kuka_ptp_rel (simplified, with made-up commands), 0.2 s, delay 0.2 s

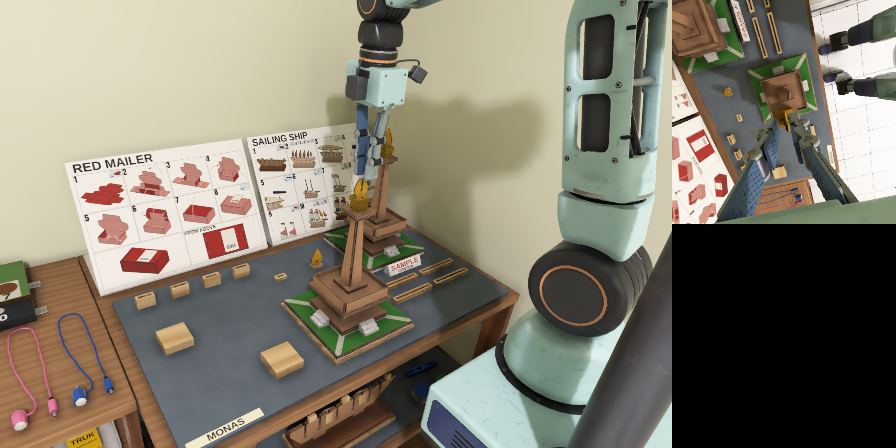R joints -7 9 -10 101 2 71 87, 459 -11 363, -1 0 -100, -100 0 1, 18. Torso joints 424. Base. Camera -141 525 674, 69 -55 -48, -59 -81 8

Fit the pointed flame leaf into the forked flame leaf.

PTP_REL {A1 1.12, A2 4.22, A3 -0.39, A4 -3.13, A5 0.81, A6 -1.20, A7 -1.59}
